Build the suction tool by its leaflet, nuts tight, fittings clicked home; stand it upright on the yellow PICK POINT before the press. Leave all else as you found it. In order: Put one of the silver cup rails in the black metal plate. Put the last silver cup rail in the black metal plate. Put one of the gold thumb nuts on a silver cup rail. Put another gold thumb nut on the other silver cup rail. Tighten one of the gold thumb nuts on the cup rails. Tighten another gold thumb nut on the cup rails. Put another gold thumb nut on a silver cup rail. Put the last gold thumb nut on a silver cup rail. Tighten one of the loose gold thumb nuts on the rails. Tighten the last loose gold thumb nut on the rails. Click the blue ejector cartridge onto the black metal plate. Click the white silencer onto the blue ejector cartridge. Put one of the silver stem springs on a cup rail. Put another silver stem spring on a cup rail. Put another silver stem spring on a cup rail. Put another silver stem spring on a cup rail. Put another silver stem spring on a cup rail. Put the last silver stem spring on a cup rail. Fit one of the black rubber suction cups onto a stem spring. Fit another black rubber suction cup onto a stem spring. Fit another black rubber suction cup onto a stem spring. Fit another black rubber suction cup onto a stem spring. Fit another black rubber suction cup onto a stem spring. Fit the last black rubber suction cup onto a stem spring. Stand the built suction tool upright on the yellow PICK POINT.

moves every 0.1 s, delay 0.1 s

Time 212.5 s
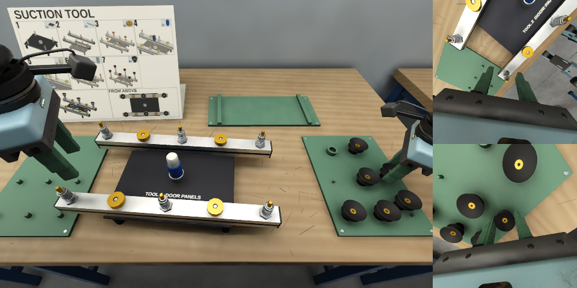C550 R599598312500600499560501580037e639541245 L437564298500600500536500407046e370529269 E500550

L449500508
R500500500 L450500508
L452500509
L457500508
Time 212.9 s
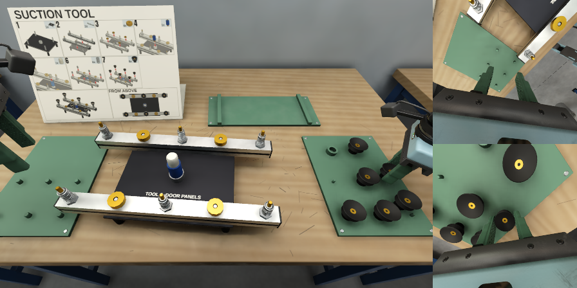C550 R599598312500600499560501580037e639541245 L415564302500600500536500407046e361532254 E500550

L467500506
L478500503
L489500502
L496500501
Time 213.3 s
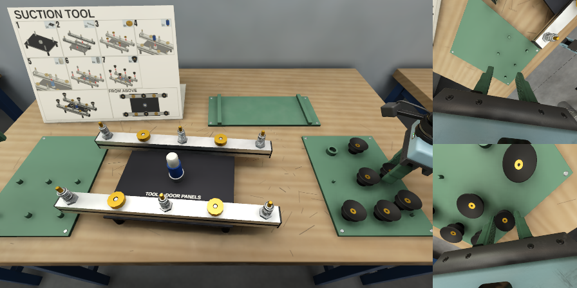C550 R599598312500600499560501580037e639541245 L402564304500600500536500407046e357534246 E500550

hold
hold
R500489500
R499477500
R497465501
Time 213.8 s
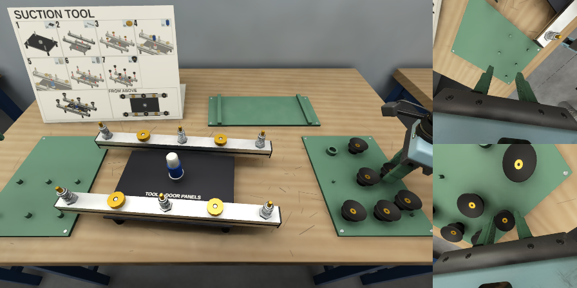C550 R599596312500600499560501580037e639540245 L402564304500600500536500407046e357534246 E500550

R493457501
R485454502
R475457503
R465465505e488486525 L500500500
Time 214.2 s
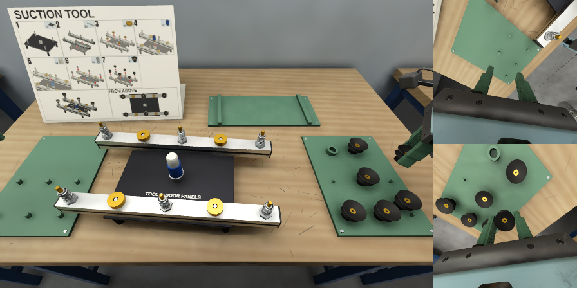C550 R596579313500600500560501580037e638537248 L402564305500600500536500407046e357534246 E500550

R458474507
R452484507
R449492508500500500500
R448496508
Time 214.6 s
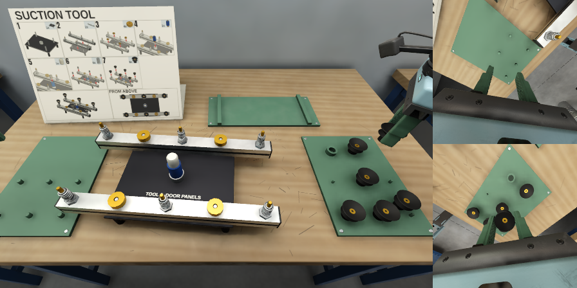C550 R576567316500600499560501580037e628532265 L402565305500600500536500407046e357534246 E500550

R448499508e472495533
R448501507e470493531
R448500507
R448499508
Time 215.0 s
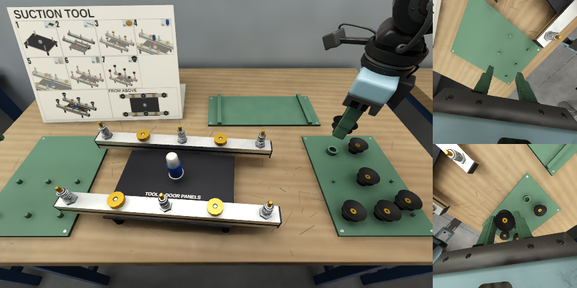C550 R556566318501600499560500580037e619529276 L402564304500600500536500407046e357534246 E500550

R448500508
R451501507
R455500506
R466500505
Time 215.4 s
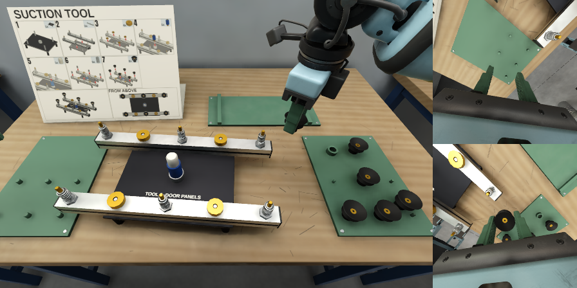C550 R532566322501600499560500580037e598528290 L402564304500600500536500407046e357534246 E500550

R476500504
R488500502
hold
hold
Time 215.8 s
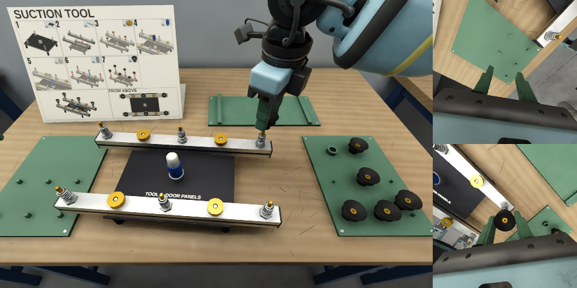C550 R523566323500600499560500580038e593527293 L402564304500600500536500407046e357534246 E500550

hold
R500505500500500500494
R501510500
R501511499500500500504
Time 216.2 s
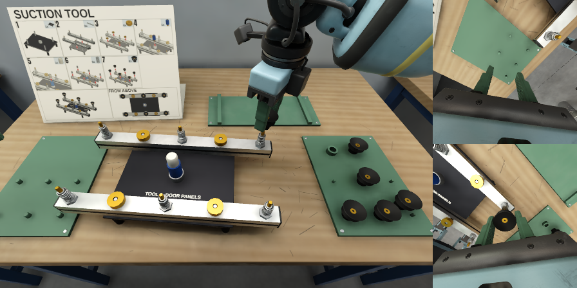C550 R523567323500600500560500580041e593528293 L402564304500600500536500407046e357534246 E500550

R501509500
R500505500
hold
R500501500
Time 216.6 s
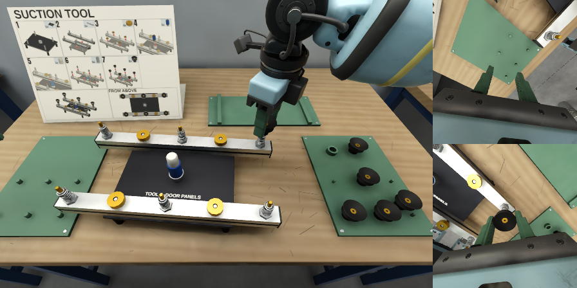C550 R523570323500600500560500580042e593530293 L402564304500600500536500407046e357534246 E500550

hold
hold
hold
R500503500500500500490
R500508500
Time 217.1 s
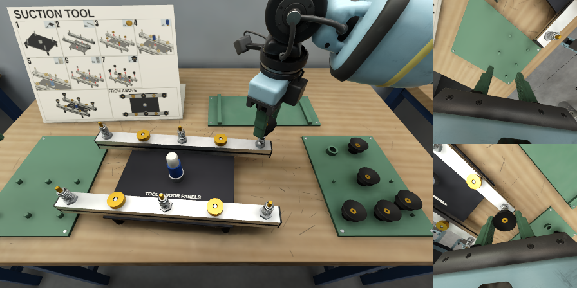C550 R523571323500600500560500580042e593530293 L402564304500600500536500407046e357534246 E500550

R500510500
R500510500
R500511500
R501510500
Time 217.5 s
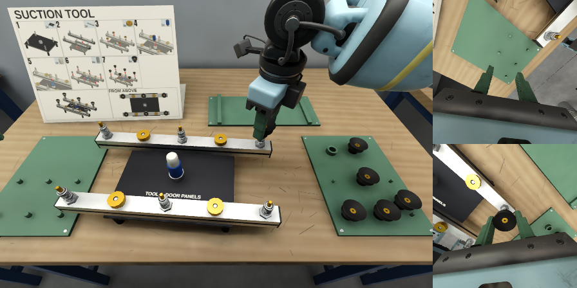C550 R523572323500600500560500580042e594531293 L402564304500600500536500407046e357534246 E500550

R501506500
R501502500499500499500
R501499500e499495500
R501498500
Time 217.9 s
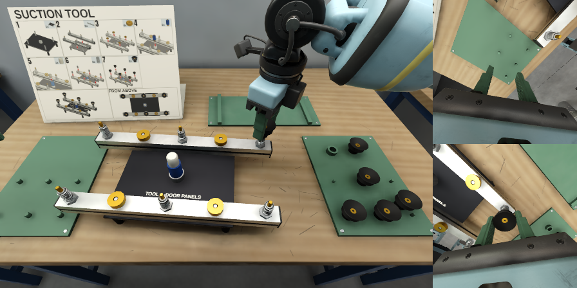C550 R523572323500600499560501580042e594531293 L402564304500600500536500407046e357534246 E500550

hold
hold
R500500500
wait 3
R500499500500500500516
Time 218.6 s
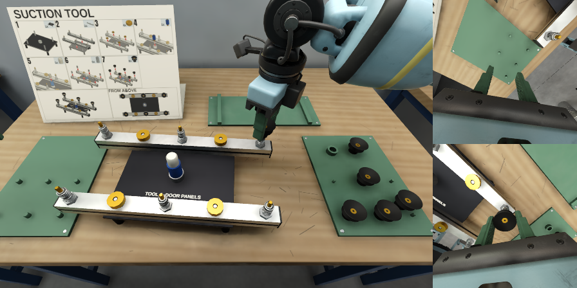C550 R523572323500600499560501580042e593530293 L402564304500600500536500407046e357534246 E500550

hold
R500498500
hold
R500495500
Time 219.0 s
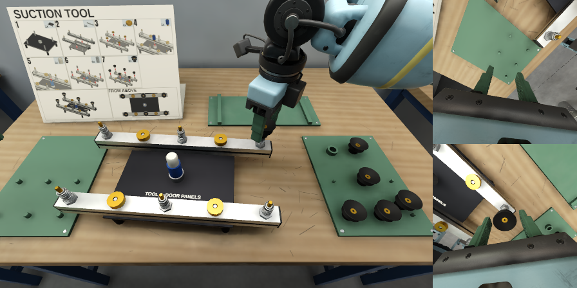C550 R523572323500600499560501580058e593530293 L402564304500600500536500407046e357534246 E500550

R500486500
R504478499
R513474495500498500503e511482493
R525476490e523478485
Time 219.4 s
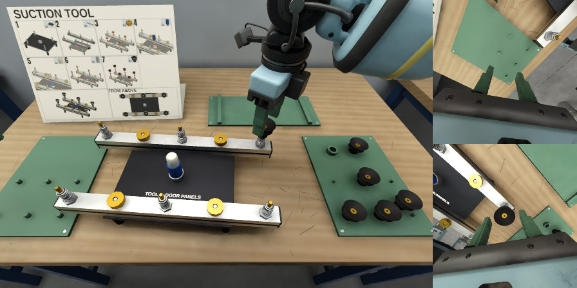C550 R523566323500600499560501580058e594527292 L402564304500600500536500407046e357534246 E500550

R537487485500498500500e534487480
R545497482500497500500
R549500482
R548501482499498500500
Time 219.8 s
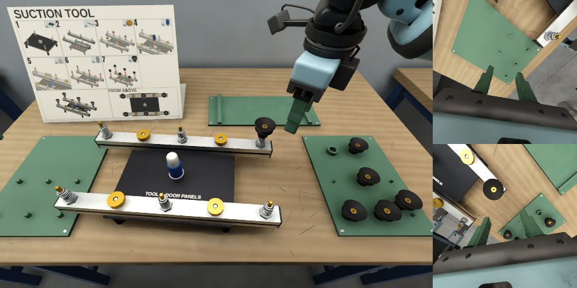C550 R541560316500600500556500583061e612523281 L402564304500600500536500407046e357534246 E500550

R547500482500497500500
R547500481
R548500481499498499500
R547500482499497500500
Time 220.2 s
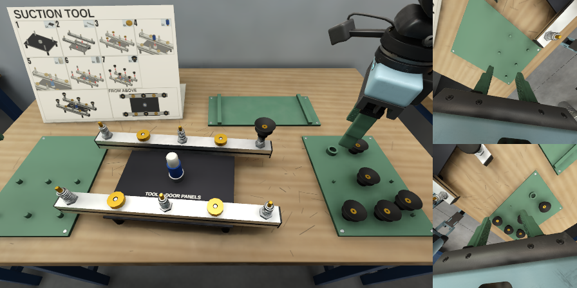C550 R559560309500600500554500584061e624526270 L402564304500600500536500407046e357534246 E500550

R547500482
R547500482500498500500
R548500481500498499500
R546503482499498499500
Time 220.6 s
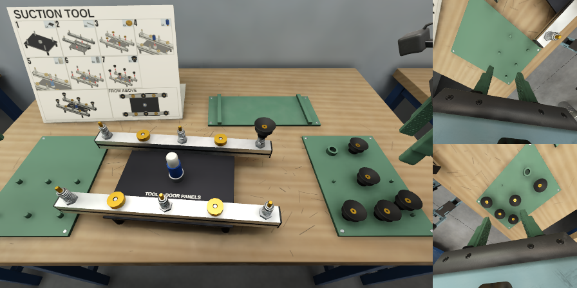C550 R579560301500600500551500586061e636529253 L402564304500600500536500407046e357534246 E500550

R541512484499497500500
R531524488500497500500
R516538494500498499500
R504546499500498499500
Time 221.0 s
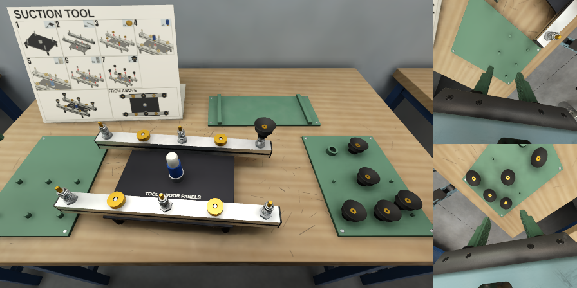C550 R597566295500600500548501588061e642534235 L402564304500600500536500407046e357534246 E500550

R500547501500498500500
R500541500500498500500
R500530500
R500518500
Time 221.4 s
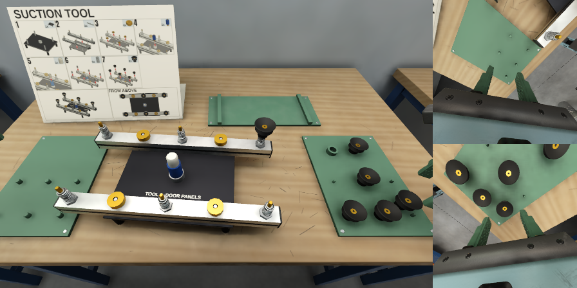C550 R598587294500600499545501589061e643538231 L402564304500600500536500407046e357534246 E500550

R500508500
hold
hold
R499508500
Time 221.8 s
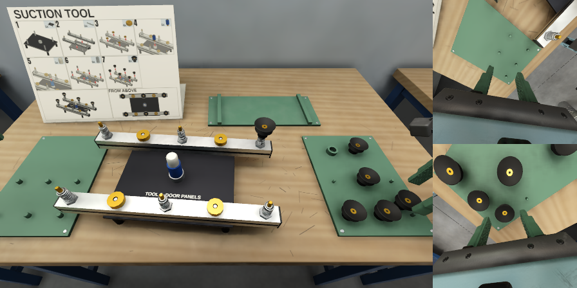C550 R598590294500600499545501589061e643538231 L402564304500600500536500407046e357534246 E500550

R499517500
R500519500
R500516500
R500509500
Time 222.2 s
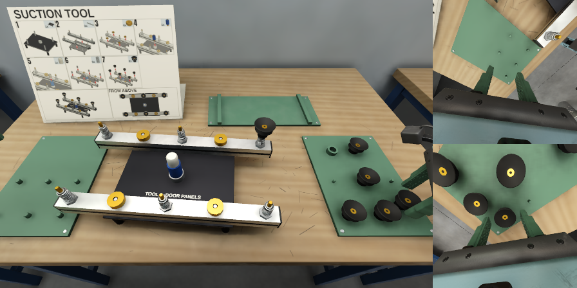C550 R598595294500600499545501589061e643539231 L402564304500600500536500407046e357534246 E500550

R500503500
hold
R500500500500499500475
hold
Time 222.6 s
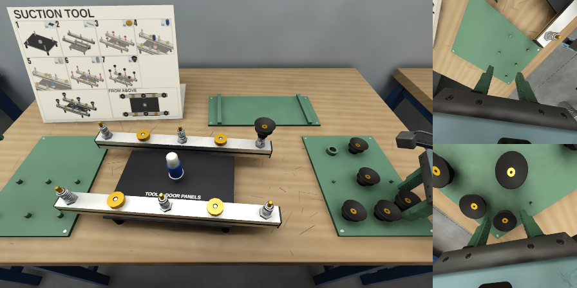C550 R598598294500600499545501589061e643539231 L402564304500600500536500407046e357534246 E500550

hold
hold
hold
hold
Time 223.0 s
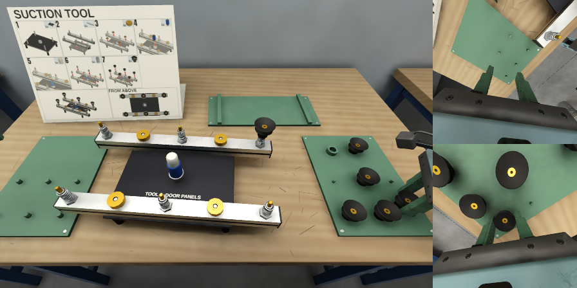C550 R598598294500600499544501590038e643539231 L402564304500600500536500407046e357534246 E500550

hold
hold
R500489500
R499477500
R497464500
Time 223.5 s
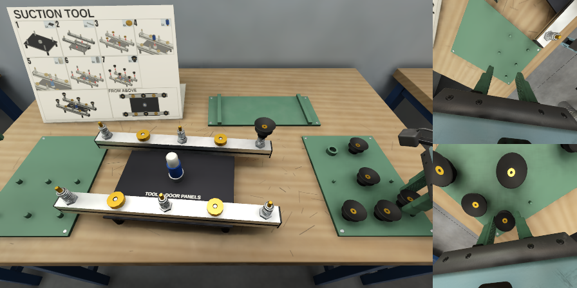C550 R598595294500600499544500590037e643539231 L402564304500600500536500407046e357534246 E500550

R493457499
R484454498
R474456496e495488520 Le499500500
R464465495500500500500e493487527
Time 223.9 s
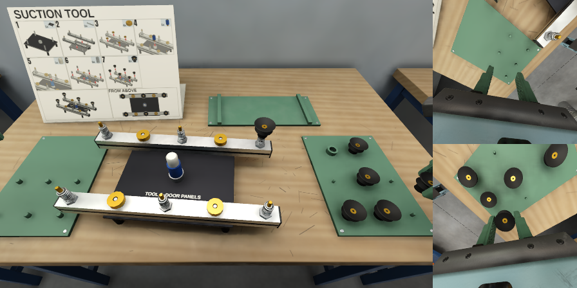C550 R593576294500600500544500590037e643537234 L402564304500600500536500407046e357534246 E500550

R456474494e490488533
R451485493e486490538
R449492493e482491541
R447498493e478491543
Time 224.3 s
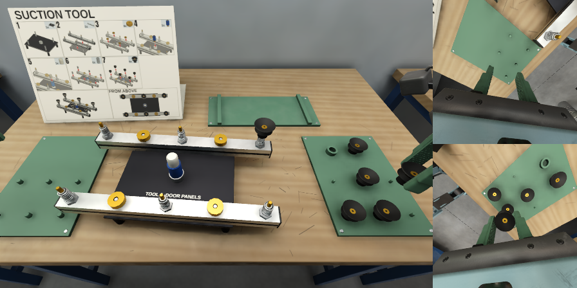C550 R574567291501600500544500590037e638532248 L402565305500600500536500407046e357534246 E500550

R447500493e473491544
R447500492e469489542 Le500501500
R447500492e465487541
R447500492
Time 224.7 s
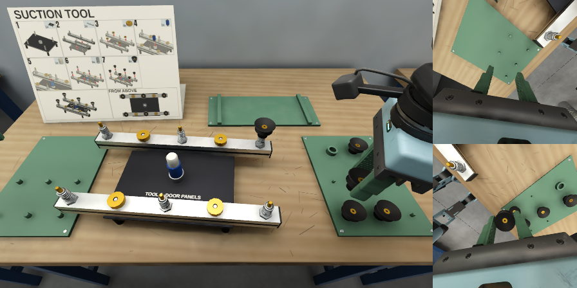C550 R551566287501600500544500590037e627527267 L402564304500600500536500407046e357534246 E500550

R448500493
R450500493
R454500494
R464500495
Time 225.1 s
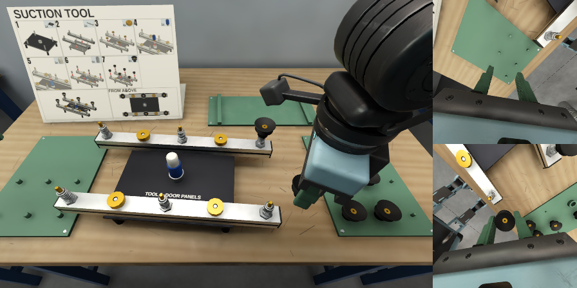C550 R526566284501600500544500590037e603522287 L402564304500600500536500407046e357534246 E500550

R476500497e478495511
R488500498e490494504
Re497498501
hold
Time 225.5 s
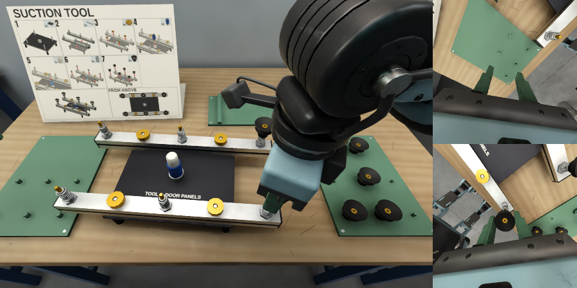C550 R520566283501600500544500590037e597520290 L402564304500600500536500407046e357534246 E500550

hold
hold
hold
R501504500
R501508501
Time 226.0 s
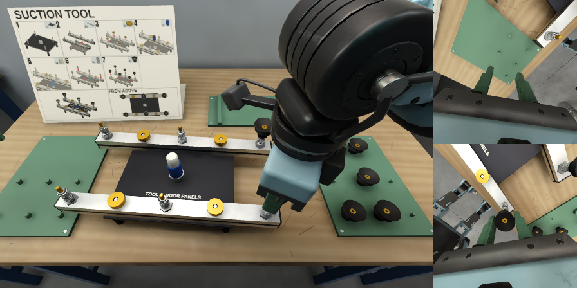C550 R520566283501600500544500590037e597520290 L402564304500600500536500407046e357534246 E500550

R500509501
R500507500500500500504
R500505499
R500503500
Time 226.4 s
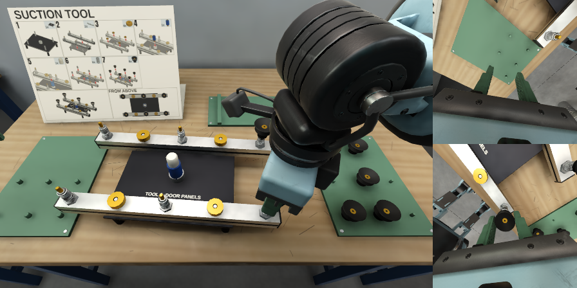C550 R520570283501600500544500590040e597522290 L402564304500600500536500407046e357534246 E500550

R500503500
R500504500
R500505500499500500497
R500505500499500500508
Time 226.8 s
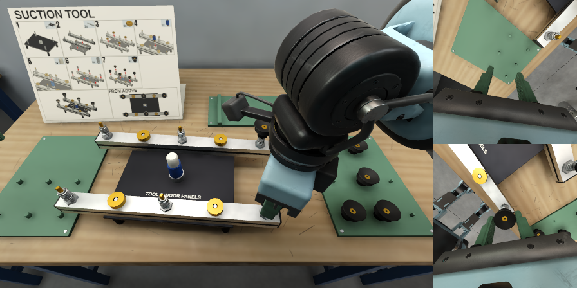C550 R520571283501600500544500590042e597523290 L402564305500600500536500407046e357534246 E500550

hold
hold
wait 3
R500505500500500499490
R501507500
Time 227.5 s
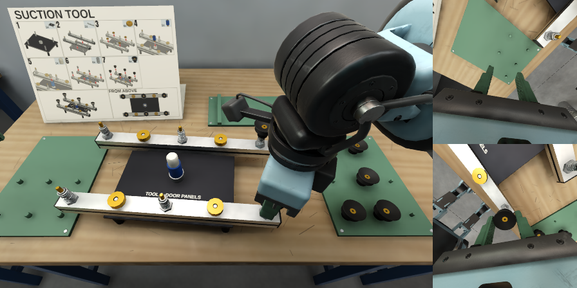C550 R520571283500600499544500590042e597524290 L402564304500600500536500407046e357534246 E500550

R501510500
R501514500
R501514500
R501513500
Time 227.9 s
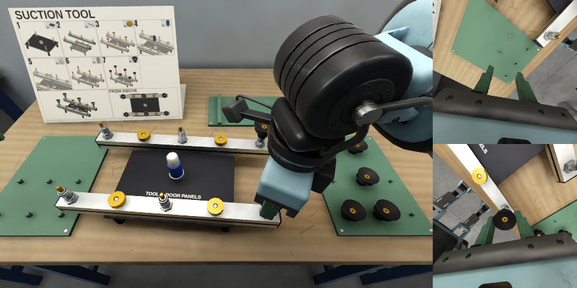C550 R520572284500600500544500590042e597524291 L402564305500600500536500407046e357534247 E500550

R501510500
R501506500
R501503500
R501502500
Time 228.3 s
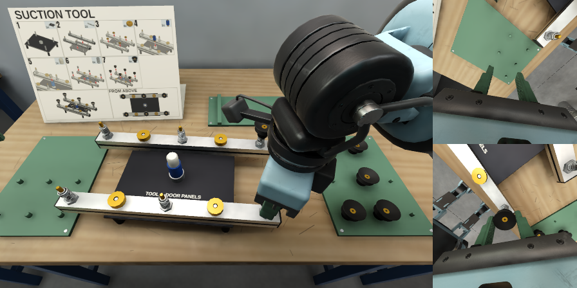C550 R520572283501600500544500590042e597524290 L402564304500600500536500407046e357534246 E500550

hold
R501501500
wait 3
R501500500
hold
hold
R501499500
hold
hold
R501493500
R501487500
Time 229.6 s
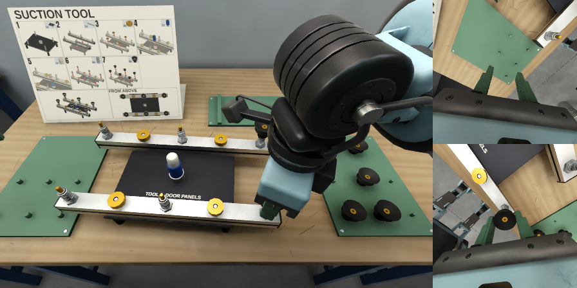C550 R520572283501600499544500590042e597524290 L402564304500600500536500407046e357534246 E500550

R500484499
R501484498
R502488498
R502492499
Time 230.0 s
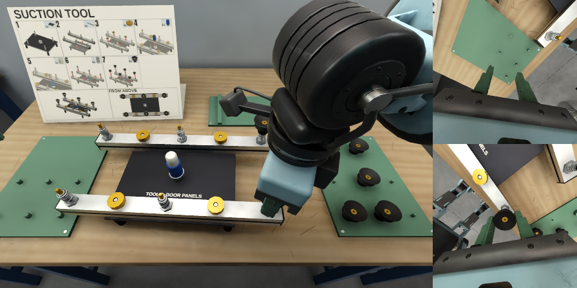C550 R520568283502600500544499590042e596522290 L402564304500600500536500407046e357534246 E500550

hold
hold
R501497499
R501499499
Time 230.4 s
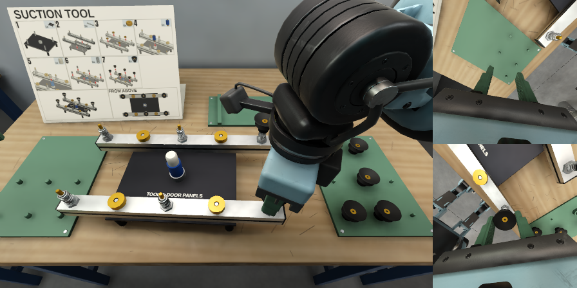C550 R520568283502600500544499590042e596521290 L402564304500600500536500407046e357534246 E500550

R500501499
R500502499e503499499
R499503500
R498502500
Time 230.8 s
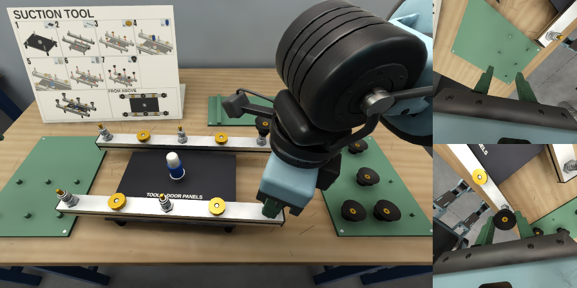C550 R520570283501600500544500590042e597522290 L402564304500600500536500407046e357534246 E500550

R497503501
R497503501
R496501502
hold
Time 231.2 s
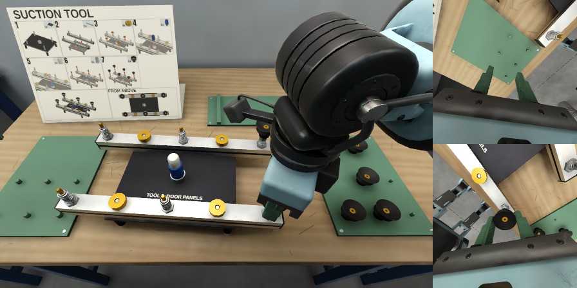C550 R521571283501600498544501590042e597523290 L402564304500600500536500407046e357534246 E500550

hold
R499500500500500500500
hold
hold
hold
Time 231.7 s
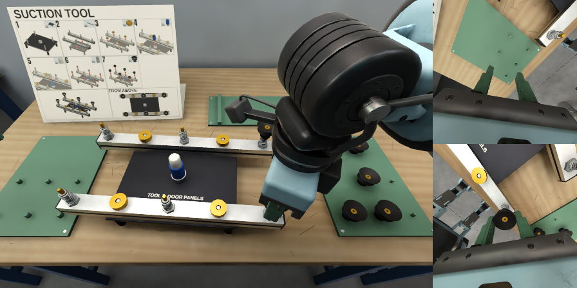C550 R521571282502600498544501590042e598523290 L402564304500600500536500407046e357534246 E500550

R500500500
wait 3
R499500500500500500516
R497500501501500500500
R495499502
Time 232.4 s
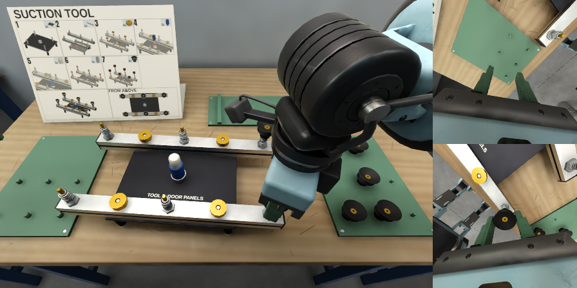C550 R521571283502600499544500590057e597523290 L402564304500600500536500407046e357534246 E500550

R497499502501500501500
R499497501
R500489500
R503480501
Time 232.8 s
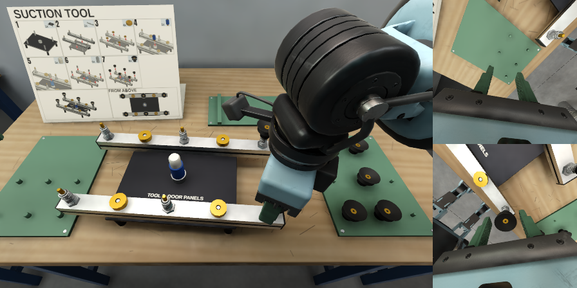C550 R520570283501600499544500590058e597523290 L402564304500600500536500407046e357534246 E500550

R512476508500500500503
R524479517500500501500
R535488524
R541497529500500500500
